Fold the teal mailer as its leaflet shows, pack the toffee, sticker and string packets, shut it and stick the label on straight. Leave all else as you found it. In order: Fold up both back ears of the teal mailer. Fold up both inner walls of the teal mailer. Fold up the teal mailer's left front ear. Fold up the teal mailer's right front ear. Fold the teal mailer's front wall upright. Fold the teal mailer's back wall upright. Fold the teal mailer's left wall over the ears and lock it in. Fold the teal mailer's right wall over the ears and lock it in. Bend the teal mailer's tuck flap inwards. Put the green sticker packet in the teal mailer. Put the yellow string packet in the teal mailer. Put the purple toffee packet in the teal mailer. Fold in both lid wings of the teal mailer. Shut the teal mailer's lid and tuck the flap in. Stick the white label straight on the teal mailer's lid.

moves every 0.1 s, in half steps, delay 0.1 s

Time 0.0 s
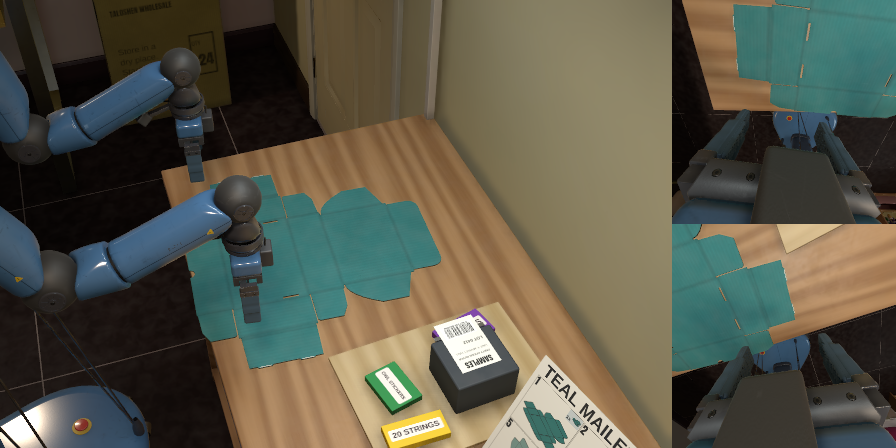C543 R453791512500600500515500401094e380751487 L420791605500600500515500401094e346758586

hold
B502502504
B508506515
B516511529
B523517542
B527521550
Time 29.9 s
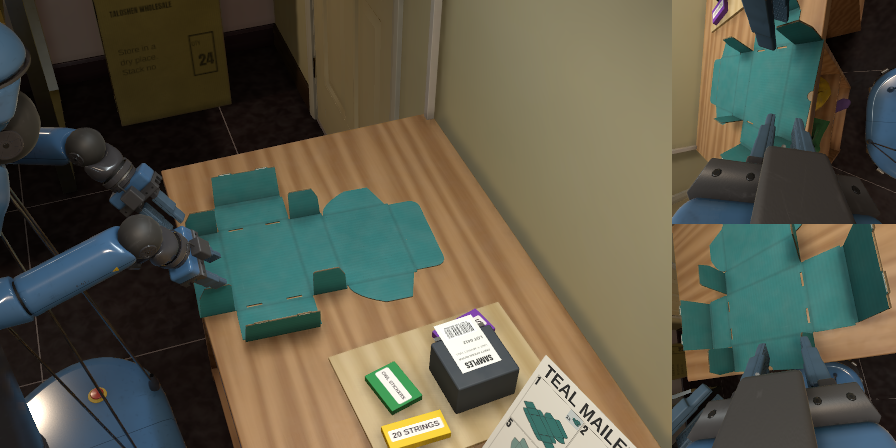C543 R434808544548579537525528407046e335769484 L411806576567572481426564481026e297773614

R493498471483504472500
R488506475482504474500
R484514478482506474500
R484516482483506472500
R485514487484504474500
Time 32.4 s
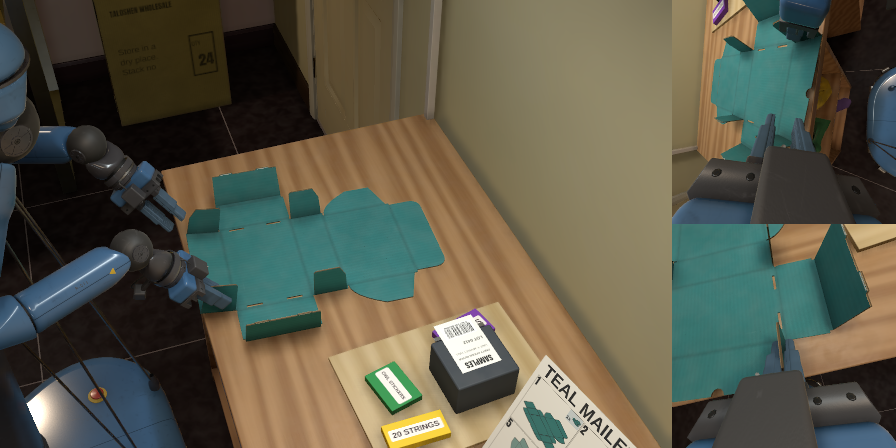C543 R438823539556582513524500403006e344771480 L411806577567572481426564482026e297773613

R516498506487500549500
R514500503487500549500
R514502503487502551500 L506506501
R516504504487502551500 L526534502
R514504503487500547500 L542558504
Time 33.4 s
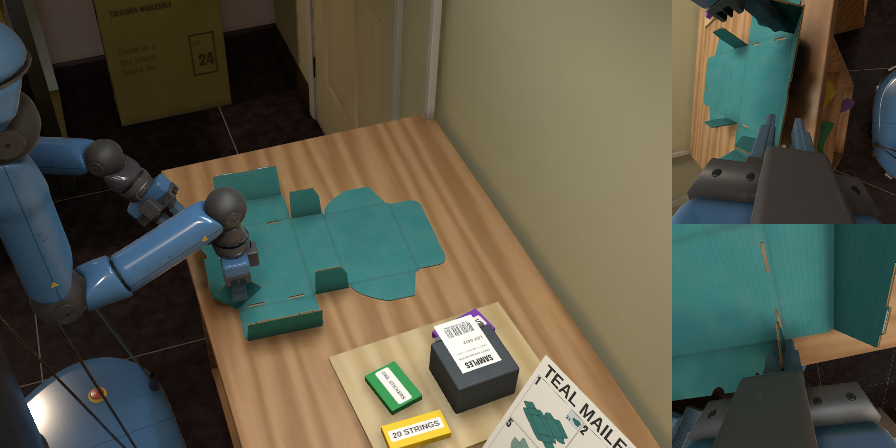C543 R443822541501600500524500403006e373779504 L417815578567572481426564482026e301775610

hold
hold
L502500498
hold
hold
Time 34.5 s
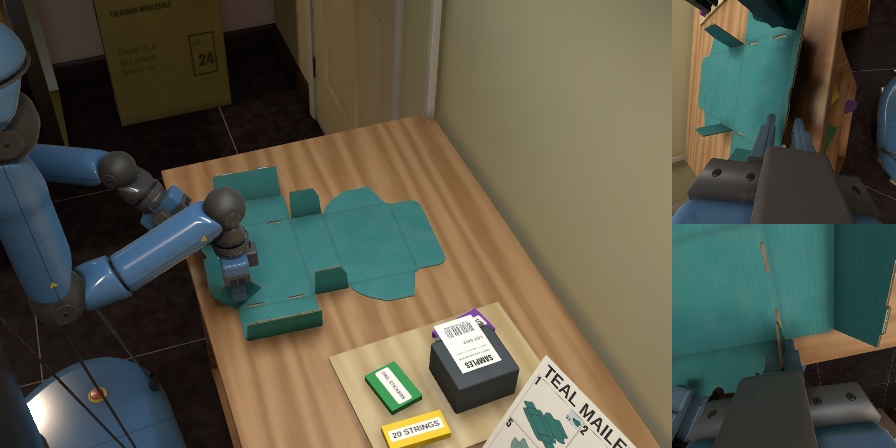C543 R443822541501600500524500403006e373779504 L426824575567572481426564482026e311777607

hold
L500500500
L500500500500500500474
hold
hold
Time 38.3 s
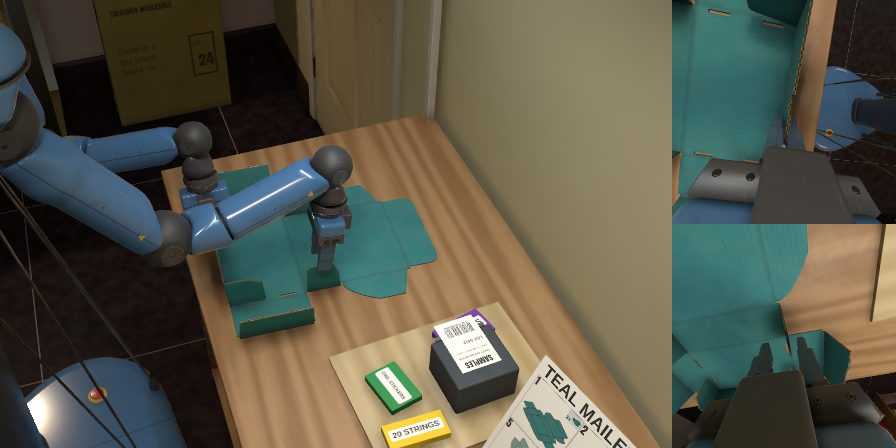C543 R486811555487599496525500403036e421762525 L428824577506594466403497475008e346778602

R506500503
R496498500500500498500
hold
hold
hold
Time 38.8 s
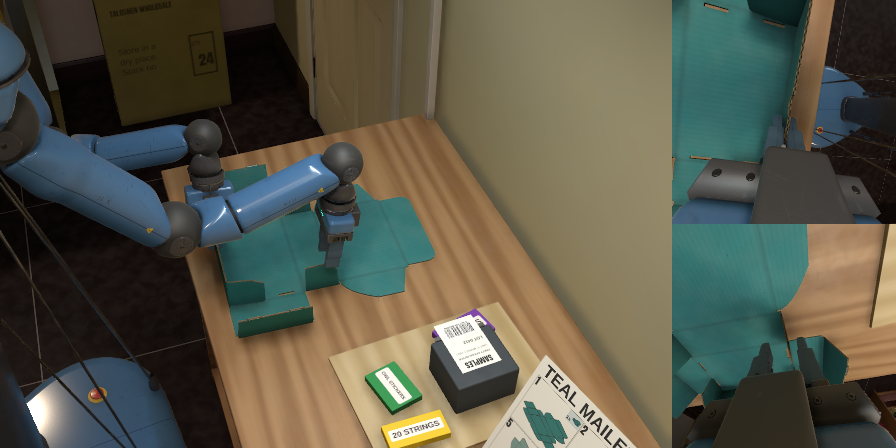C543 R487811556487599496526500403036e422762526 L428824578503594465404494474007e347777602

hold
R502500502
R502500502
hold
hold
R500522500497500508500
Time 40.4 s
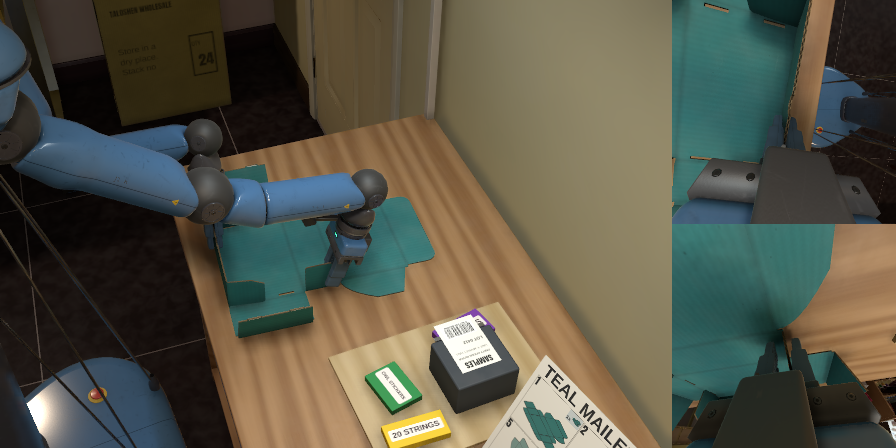C543 R487827556467594491526500403008e436747531 L428824578503594465404493474007e347777602

R500498500500500498497
R498496500503500490500
R496492500506500482500
R492488499509500473500
R490486499509500467500
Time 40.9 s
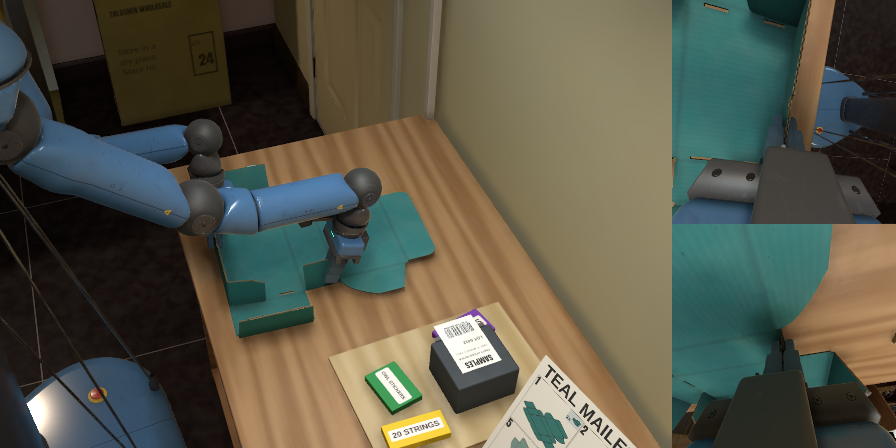C543 R487826556477597493526500403006e426759527 L428824578503594465404493474007e347777602

R488486497512500461500
R484484496513500453500
R480484496513500453500
R474486496512500459500
R472488495511500465500
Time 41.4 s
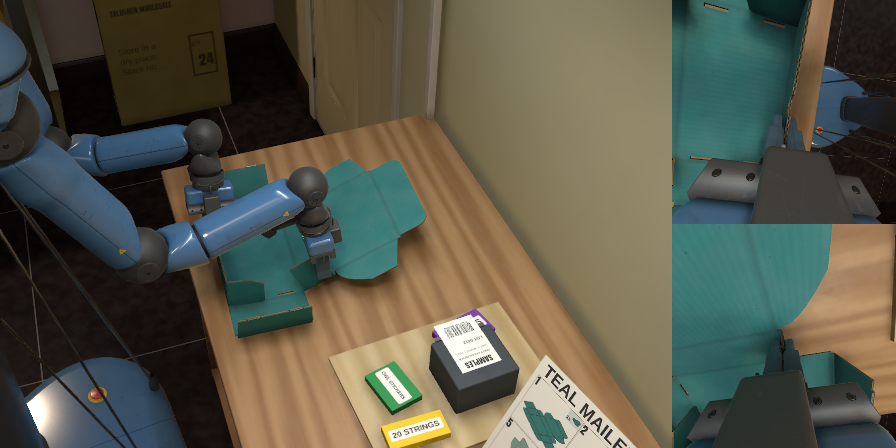C543 R483821555517598504526499403006e399774517 L428824578503594465403493475007e347777602

R470492495509500469500
R468496495509500469500
R466500495511500469500
R464504497511498471500
R466510495508498475500
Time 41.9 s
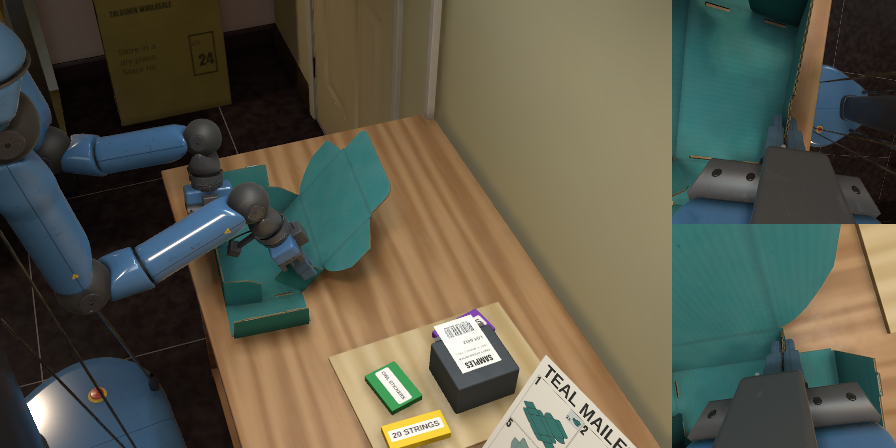C543 R476819553548587512525499403007e376779506 L427824578502594465403493475007e347777602

R468514495508500477500
R468520495508500481500
R470522497506498484500
R476524498505498486500
R484522498506498484500 L506502499
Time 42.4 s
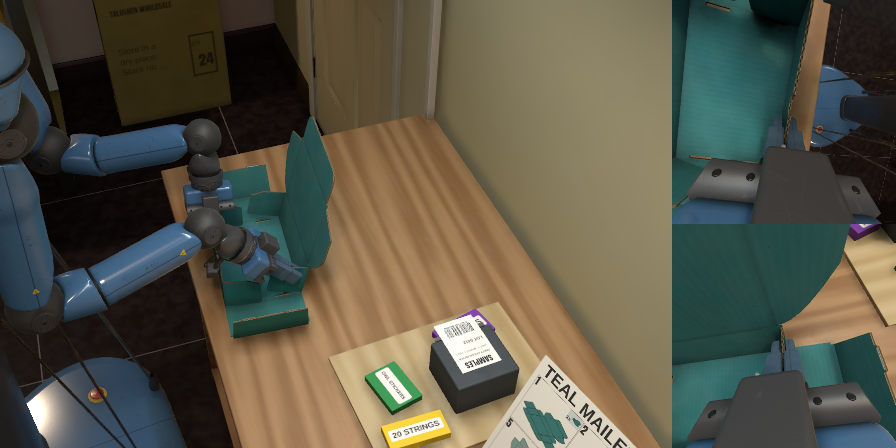C543 R470820551569570517525499403007e362778497 L427824578502594465403493476007e347777602

R490520501506498482500
R494518501506498482500
R498516504506498484500
R500512504503498490500
hold
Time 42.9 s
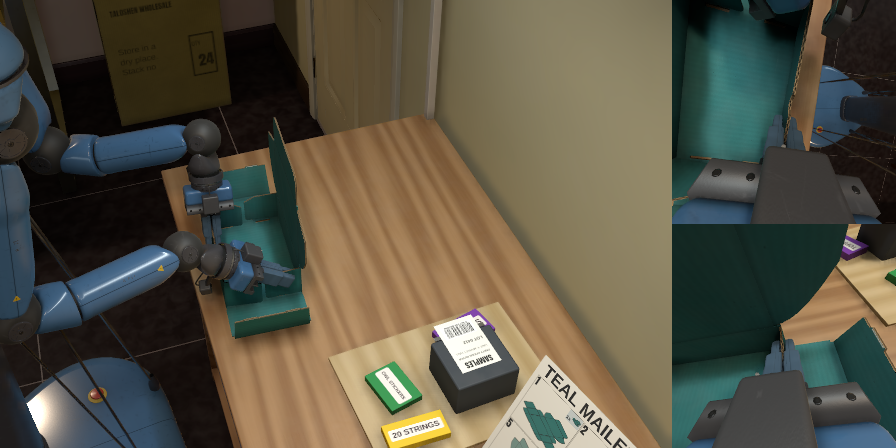C543 R468821551582553521525500403006e356777492 L427824578503594465404493475007e347777602

hold
L502500500500500500500
hold
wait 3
L502500500500500502519
hold
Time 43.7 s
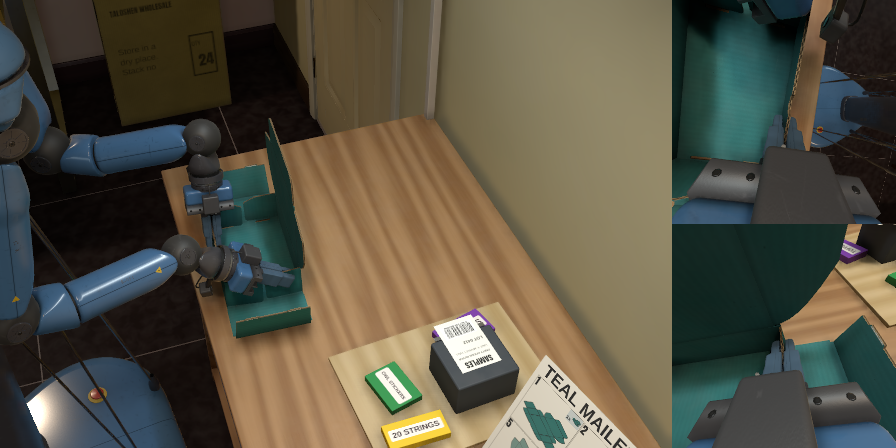C543 R468821551582553521525500403006e356777492 L428824578503594465403493475007e347777602

hold
hold
hold
hold
L502490500503498490500
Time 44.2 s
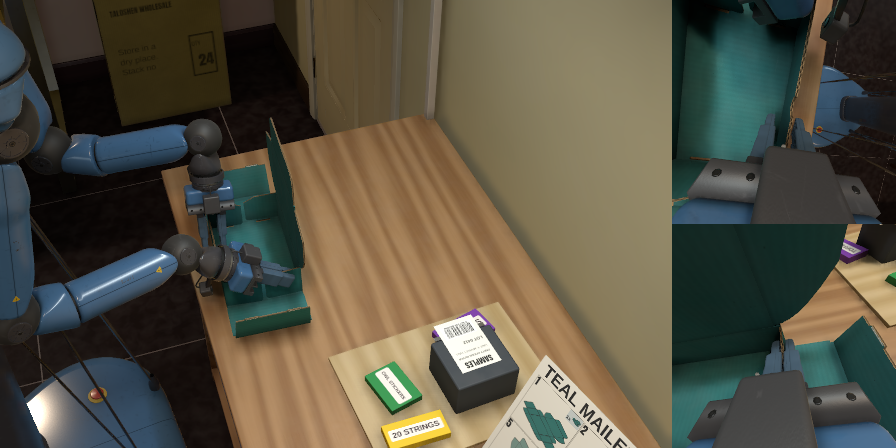C543 R468821551582553522525500403006e356777492 L428824578502594465403493475026e347777602

L504468500509498469500
L505450507512490463500
L502440516506472480500
L501444536500452496500
L497458568500438500500
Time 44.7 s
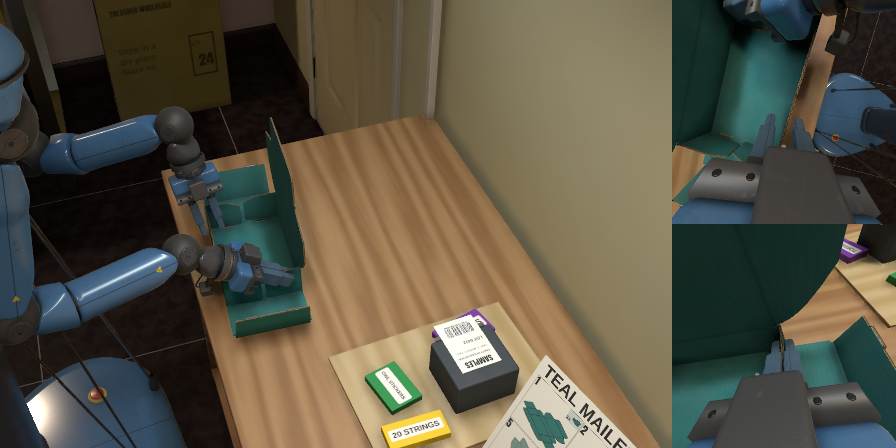C543 R468821551582553522526500403006e356777492 L428810582527593475412514455026e336779602

L495472596500434500530
L495482618498434500500
L498490628498436500500
L503496631498440502500
L514500630498440502500
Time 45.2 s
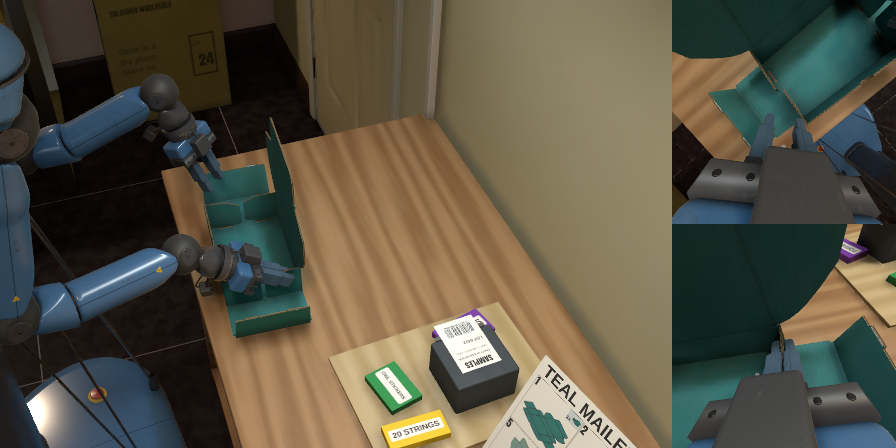C543 R468821551582553522526500403006e356777492 L427805614537593494454512412043e332779603

L524506627498438500500
L537516616498436500500
L553528596494434501500
L556548566494438503500
L541572530494454503500
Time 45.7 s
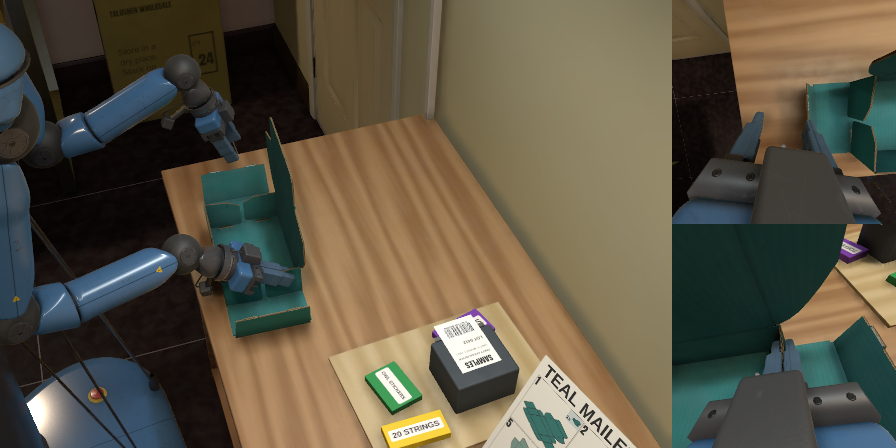C543 R468820551582553522526500403006e356777492 L438812641534593511513507401056e345777609

L523580508496472502500
L510570499498488500500
L502548498
L500522498500500500500
hold
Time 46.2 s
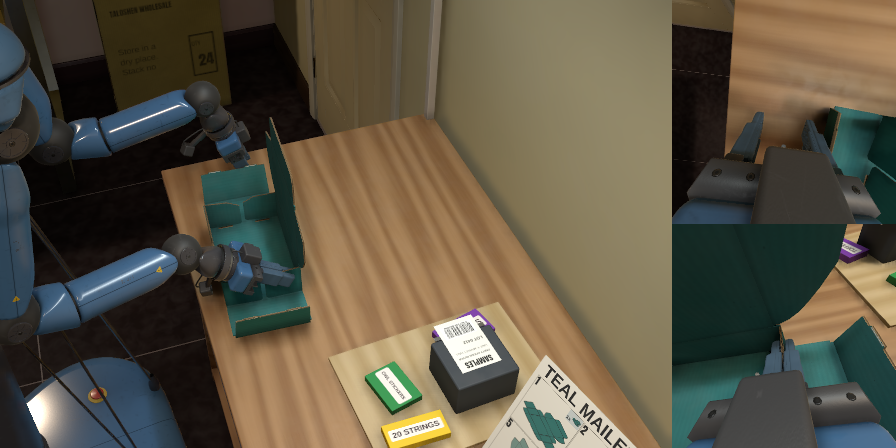C543 R468821551582553522526500403006e356777492 L441827642532594513526505404056e347777609

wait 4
L502502502
hold
L502500502
hold
hold
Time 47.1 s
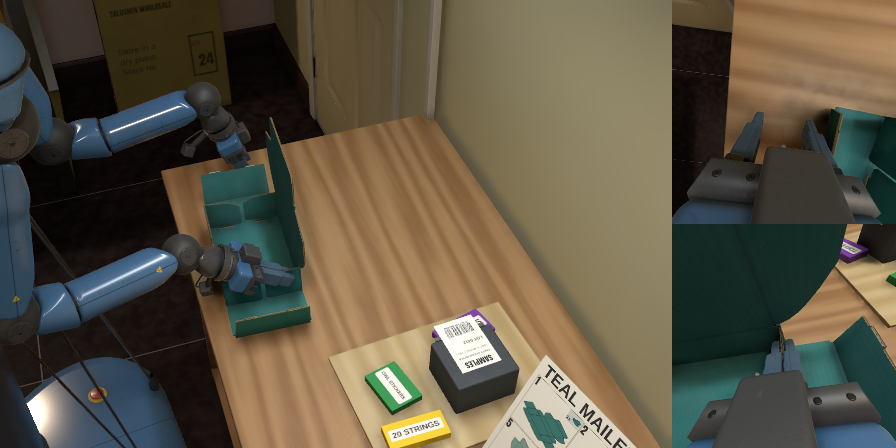C543 R468821551582553522526500403006e356777492 L441827643532594513526505404056e347777609

L512512479500504500500
L522524460500506500500
L517520468
L508508481
L505502486
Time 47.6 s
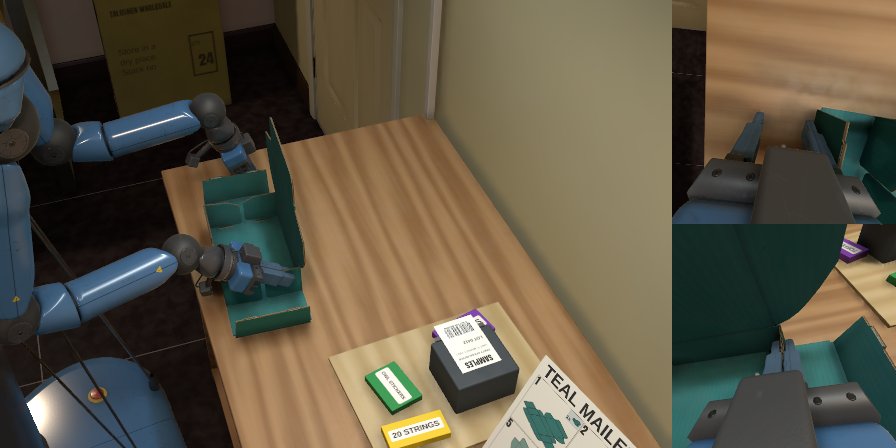C543 R468821551582553522526500403006e356777492 L444830636532594513523505403056e348777608

L503500488
L503488490494500499500
L503476490486500497500
L506468484475500486500
L506464476462500474500
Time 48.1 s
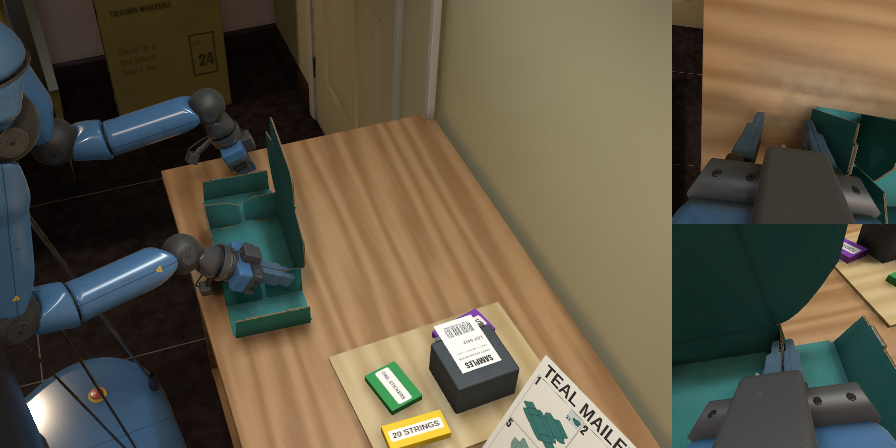C543 R468820551582553521525500403006e356777492 L444826634536593504524495403054e347777608

L508468463455498470500
L511474451453494467500
L512484441453492467500
L514494441455492468500
L513498449461490472500
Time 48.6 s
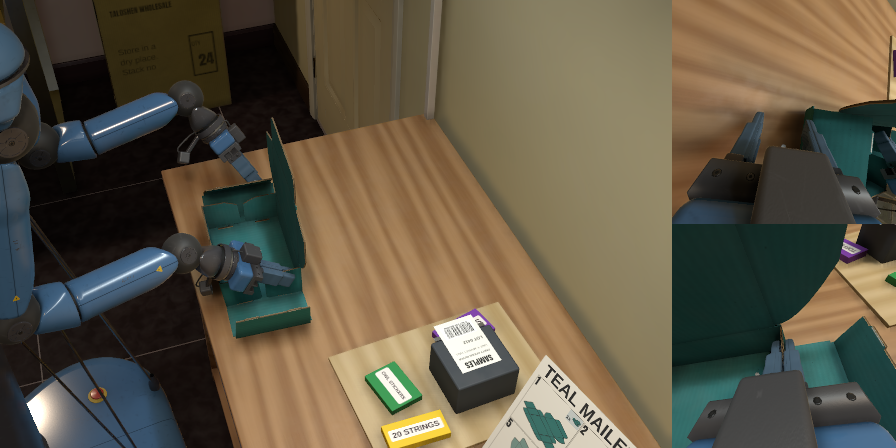C543 R468820551582553521525500403006e356777492 L447819622563572471520449417056e337779606

L509496465470490477500
L507482495479494486500
L506468521485498492500
R500512502500500500500 L507462513488500497500
L507470489492502499500
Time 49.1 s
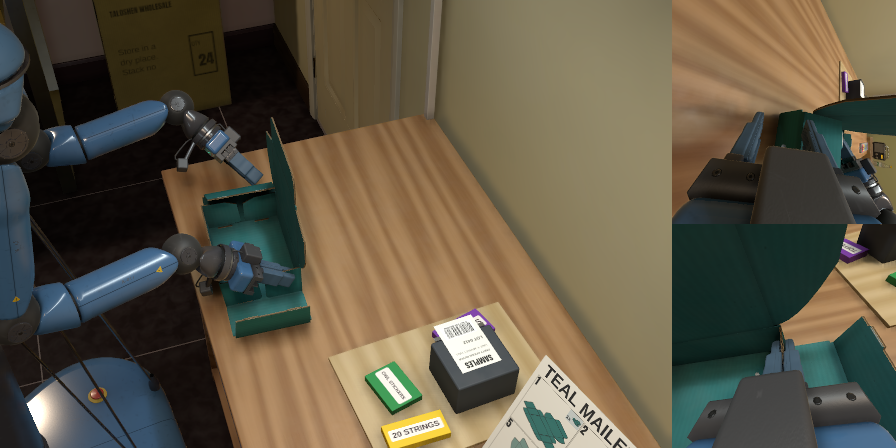C543 R468820551582553521525500403006e356777492 L449813620573557462517431430056e335779606

L512486461500502500500
L516504441512500503500
L514514437531500509500
L513514445549500513488
L509514465557500514500
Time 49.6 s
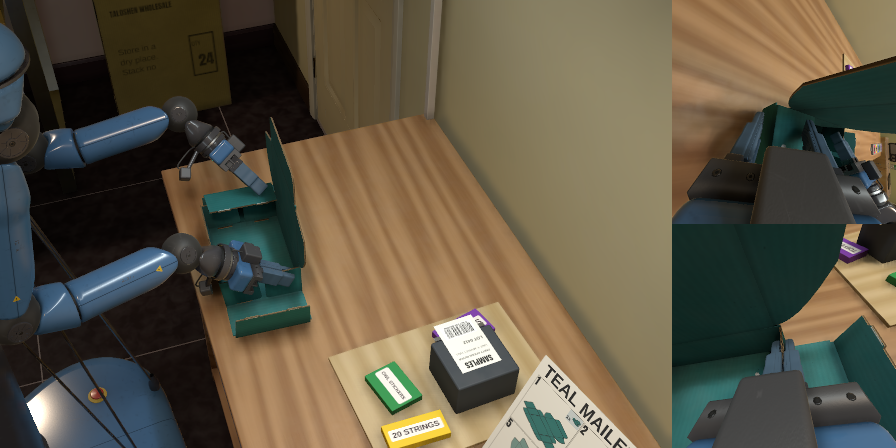C543 R468820551582553521525500403006e356777492 L452814606569568475520449417057e334779604

L506514482559500514480
L502516498557500514500
L499522512553500513460
L496546522547500515467
L495570530541500516500
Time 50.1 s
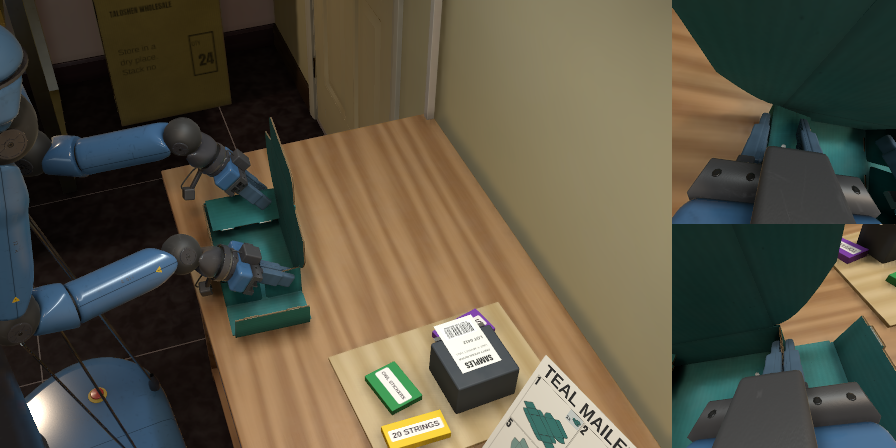C543 R468820551582553522526500403006e357777492 L453814603563577511523495403039e338779602

L495582532527498515500
L502574524513498511500
L503544512
L501540506
L500534504
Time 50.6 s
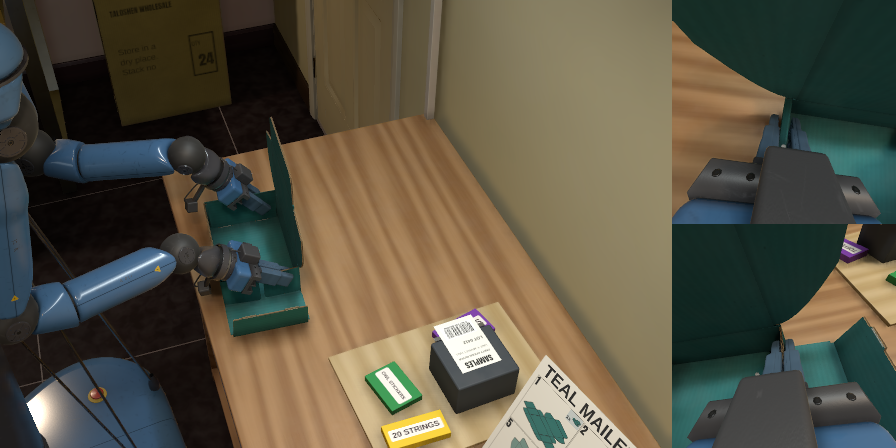C543 R468820551582553522525500403006e356777492 L453824607560578520523507403017e339779602

L500534504504500504495
L500530504
L500530504
L500530504
L500532504
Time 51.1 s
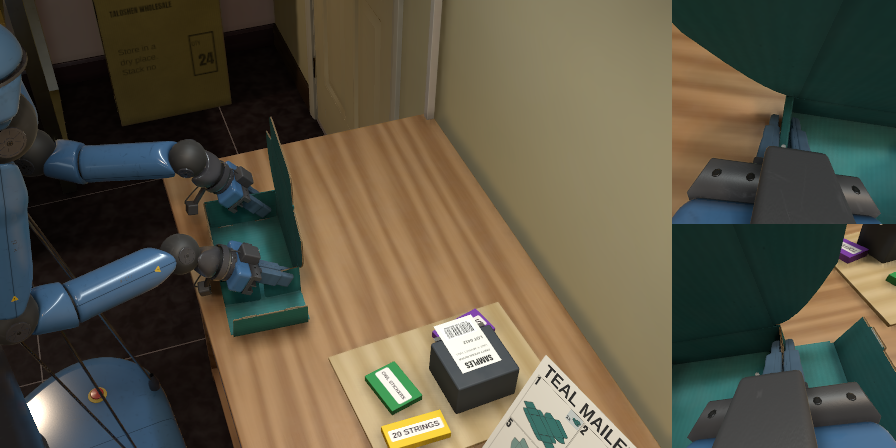C543 R468820551582553522526500403006e356777492 L453825607559578520523507403016e339779602

L500536504
L500540504
L500542504
L502544504
L502546504
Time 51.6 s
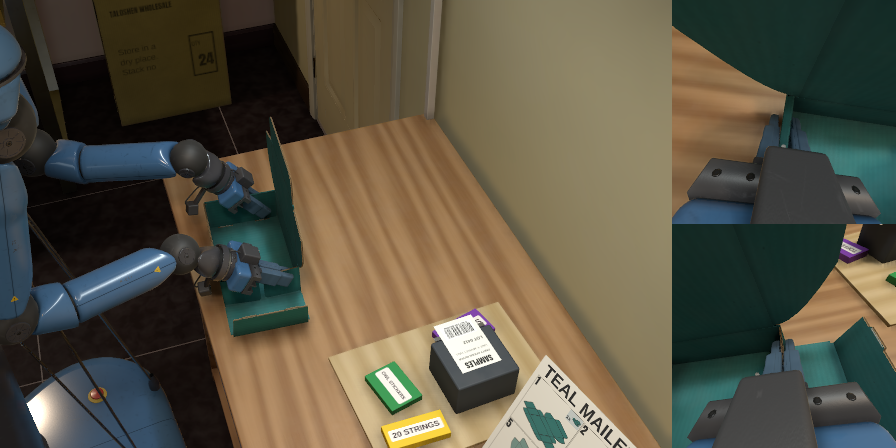C543 R468820551582553522526500403006e356777492 L452826607558579520523508403017e340778602

hold
hold
hold
hold
L504524498494502495490
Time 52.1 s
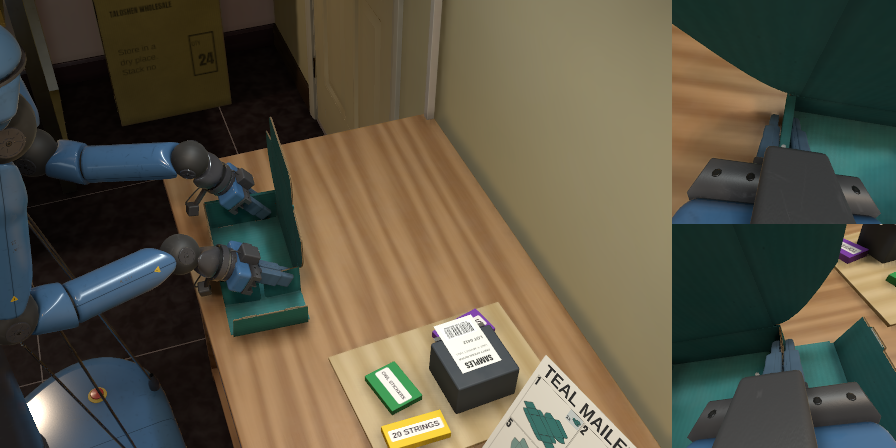C543 R468820551582553522526500403006e356777492 L452826607557579521524508403016e340778602

R506512501500500502520 L505510494488502495500
L505506494
hold
L504508498500502496493
L502508500502500496493
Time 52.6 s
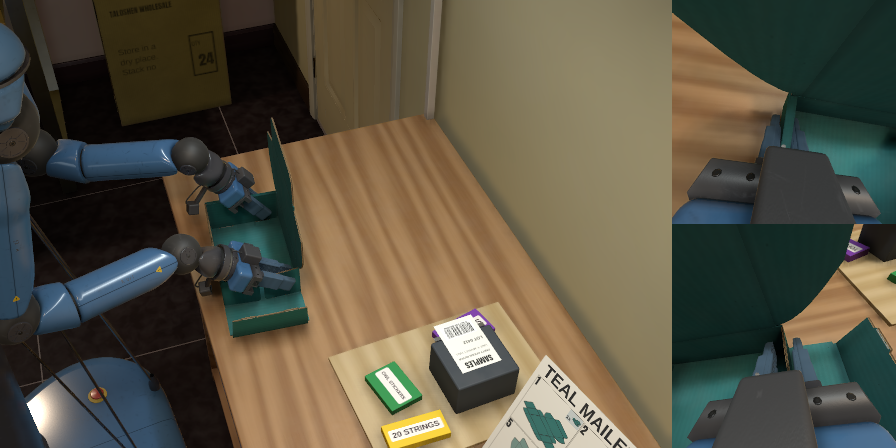C543 R468821551582554522526500403026e356777492 L453826606558580515523501403013e339779602

L502508502502500496493
R502498498
R502458498498500502500
R503418490495502508530
R501428450488506521500
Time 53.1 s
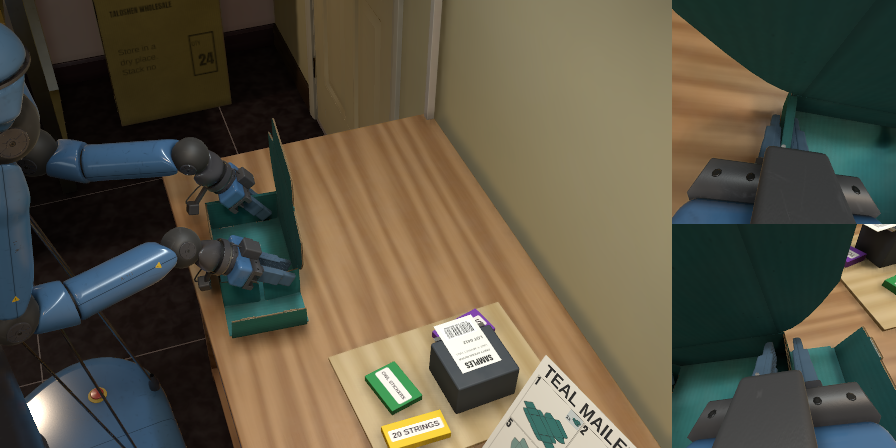C543 R468812550580556520525499403026e356777492 L453826606558580514523501403013e339779602

R497460407478508536500
R499486385480506540500
R506504378484506539500
R521520382486506543500
R534534399487504547500
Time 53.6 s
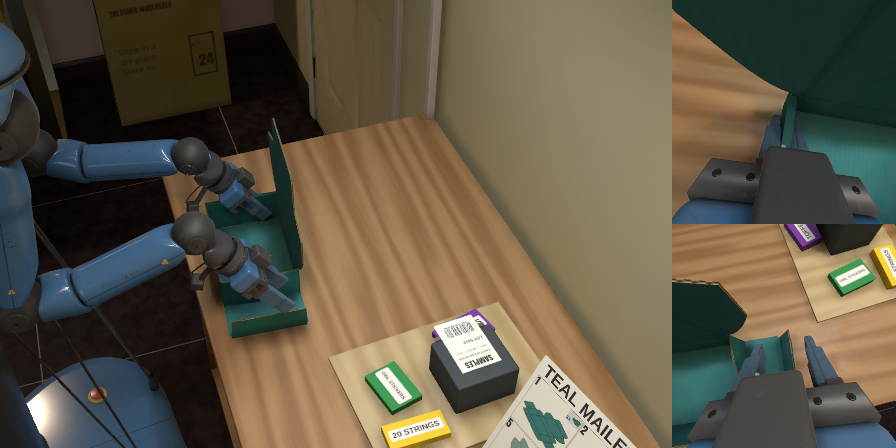C543 R469808521555583506522492403056e361778502 L453826606558580514523501403013e339779602

R530562441492502541500
R520586482497500530500
R508580499498500516500
R502556500
R500530500
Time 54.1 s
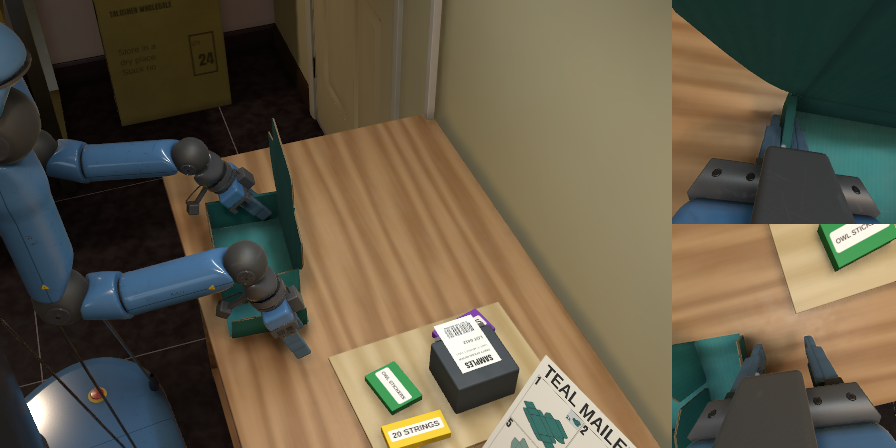C543 R474826513534594503523494403056e374779504 L453826606558580514523501403013e339779602

hold
hold
hold
R490514517
R481524532
R483518529
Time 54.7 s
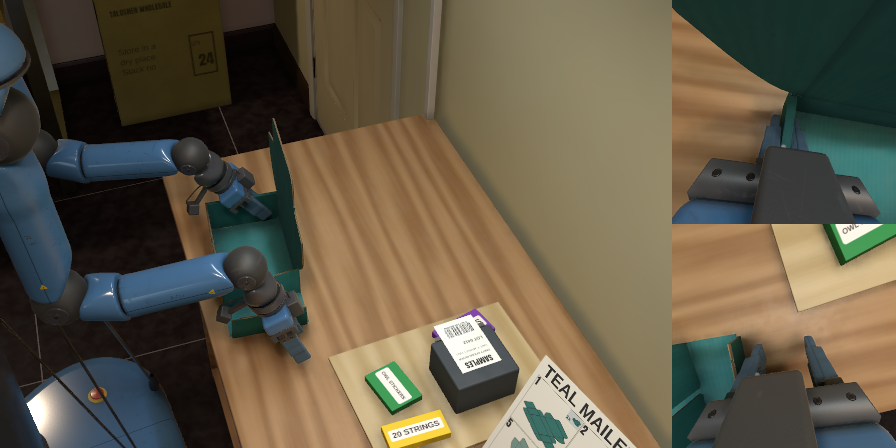C543 R472829516535594503523494403056e372779504 L453826606558580514523501403013e339779602

R494508520502500500500
R499502514
R499498512
R499486508506500503500
R499474508514500503500
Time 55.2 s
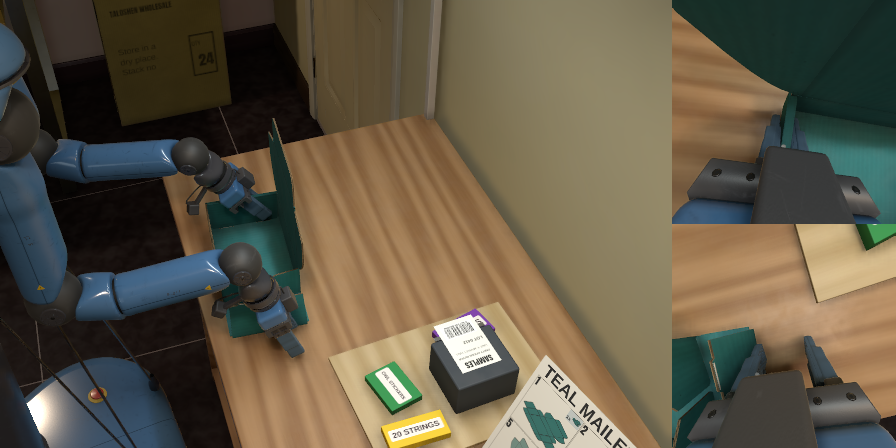C543 R470830520534594503523495403055e372779504 L453826606558580514523501403013e339779602

R497468514528502499500
R494464522543502494500
R491466535553502493500
R487472549557504491500
R484484557557508491500
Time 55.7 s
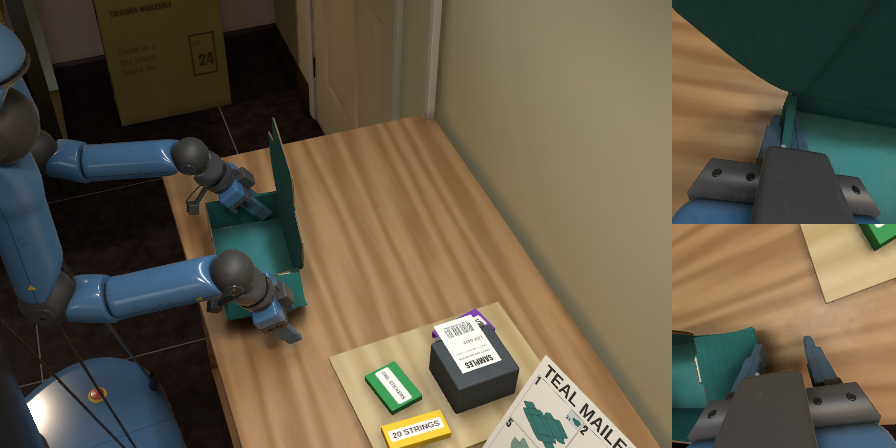C543 R469820525538586535521528407055e366779504 L453826606558580515523501403013e339779602

R486494557555510493500
R487498549547510492500
R491496535537510494500
R503482506526506497500
R516466483516502500500
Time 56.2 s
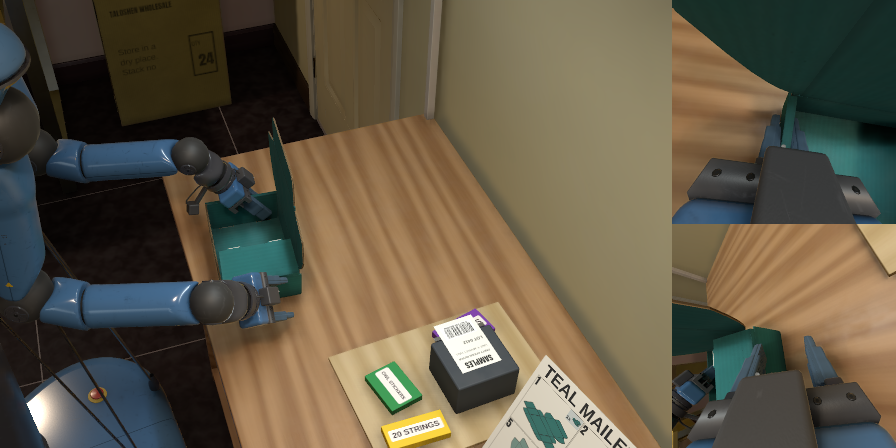C543 R466818537548561563517564425056e358778505 L453826606558580514523501403013e339779602

R513462493512500501500
R500470516508498503500
R490486539500498500500
R486504557488500497500
R486514561468500495500
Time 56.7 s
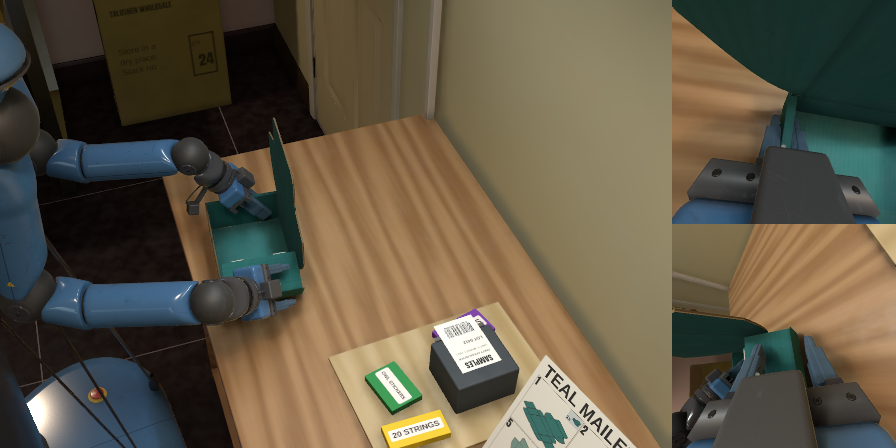C543 R466811541548558566517568429056e358778504 L453826606558580515523501403013e339779602

R487512555451500489488
R490512537443500486500
R496514518441500486479
R502518502443500486500
R505520490447500487460
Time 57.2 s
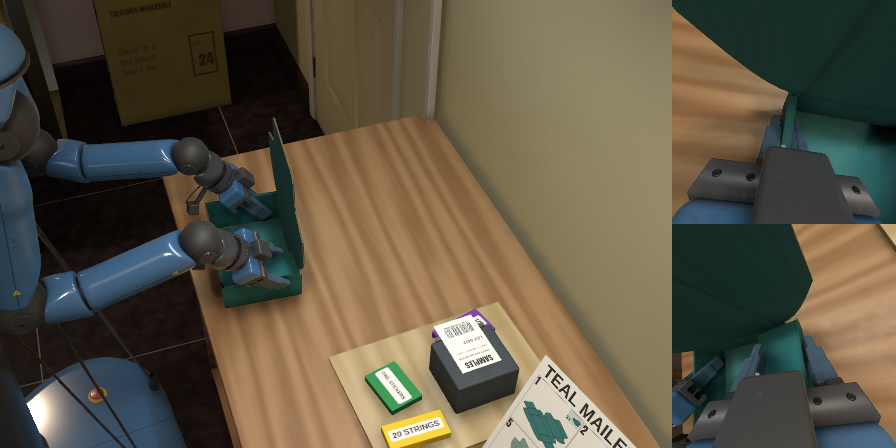C543 R464815551555577533522524405051e360778498 L453826606558580515523501403013e339779602

R508534485455500490468
R510552483463500492500
R509548487476500496500
R507548491
R505540492
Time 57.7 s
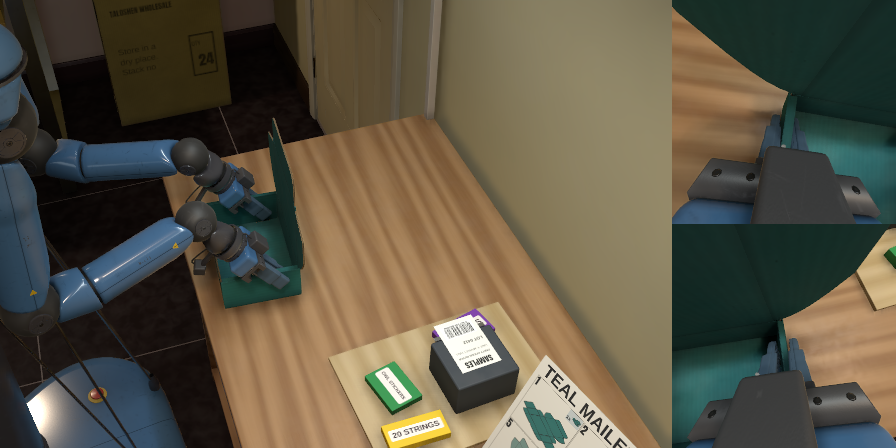C543 R465821549563578509523492403016e364778498 L453826606558580515523501403013e339778602

R503536492498502504495
R503532492
R503532492
R503528492
R503528492
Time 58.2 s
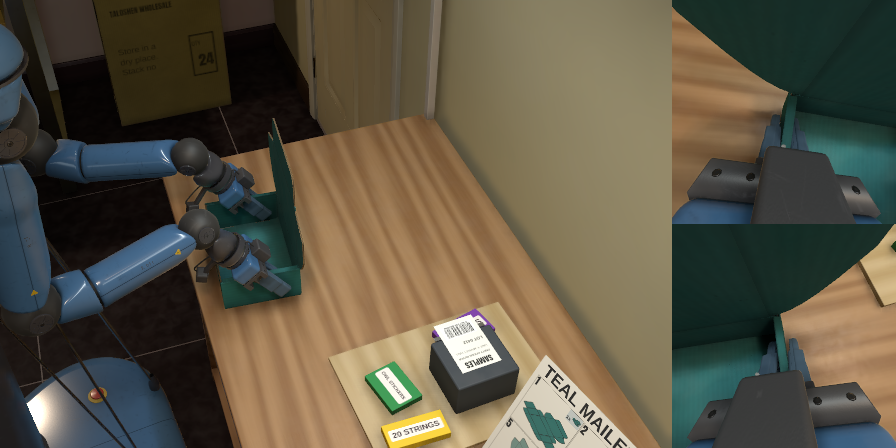C543 R465825549562578509523493403015e364778498 L453826606558580515523501403013e339779602

R503528492
R503528492496500500500
R503532492
R503536492
R505538492
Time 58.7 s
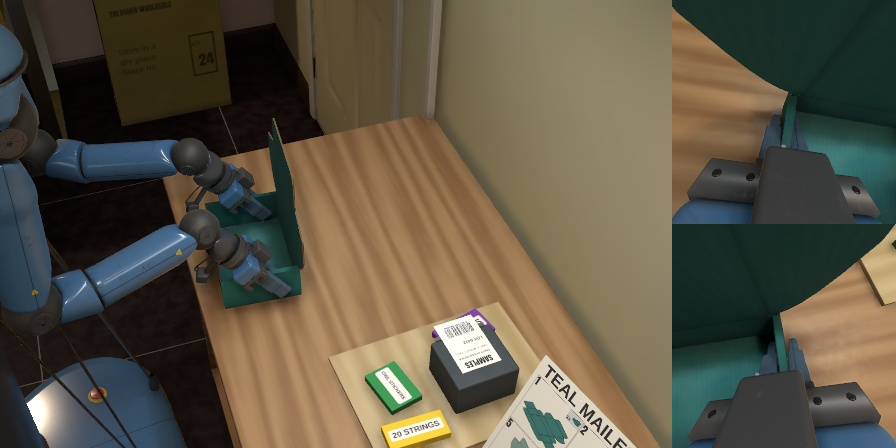C543 R465826549561579508523492403016e364779498 L453826606558580515523501403013e340778602

R505540492
R505540494
R505540494
R505538494
hold
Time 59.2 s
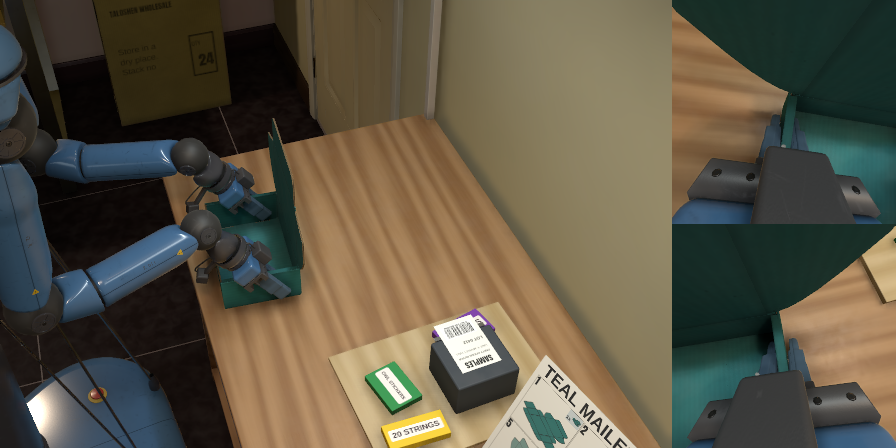C543 R465827549560579508522493403016e365779499 L453826606558580515523501403013e340778602

R505538492
hold
R505536494498500496520
R504520496502500498500
R504506500504498498524
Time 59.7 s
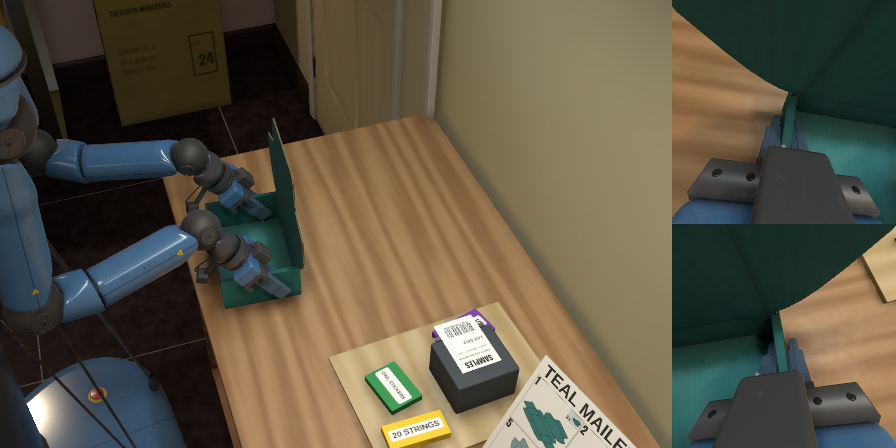C543 R465827549560580508522493403015e365779499 L453826606558580515523501403013e339779602

R504502500503498494500
hold
hold
R502500498500500498504
R494470495
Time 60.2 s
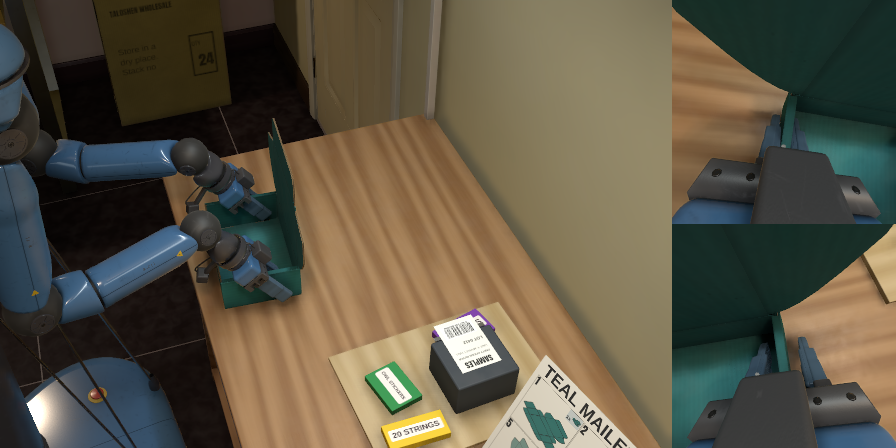C543 R465826549560579510523495403043e364779498 L453826606558580515523501403013e339779602

R486436495502502500500
R484430494509512509500
R484442496518522518500
R484456496531534529500
R482466494543544536500
